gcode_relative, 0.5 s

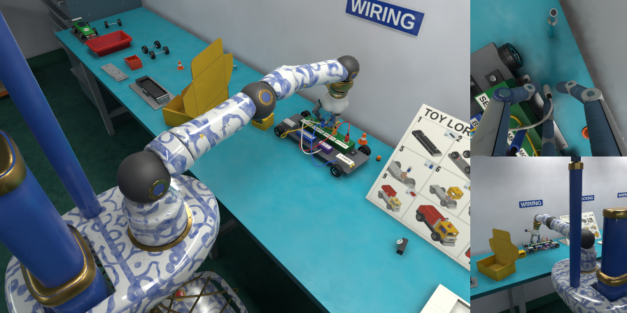R 751 52 33, 12 22 -97, 55 -82 -12, 30, tips 0 -23 147, 20 11 147, -20 11 146. Base. Camera -70 -529 790, 42 59 -69, 79 -61 -5

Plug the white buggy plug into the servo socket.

G91 G1 X0.0 Y0.0 Z0.0 A0.0 B0.0 C0.0 S13.4
M100 (thumb) 0.0 10.0 0.0
M100 (index) -8.2 -4.4 -0.1
M100 (middle) 6.3 -3.1 0.1
